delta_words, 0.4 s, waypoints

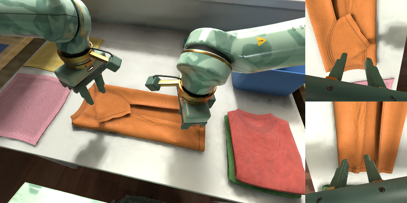R 85 365 179, 1 100 1, -4 -1 100, 34. L -164 348 246, -3 100 -8, -49 -8 -87, 39. Base. Head 12 57. Camera 447, 0 84 54, 100 0 0

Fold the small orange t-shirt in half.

R right 8 up 1 near 10 ccw 15 open 3 L right 58 up 6 away 14 tipaway 1 cw 16 tipright 1 open 4 B500501500
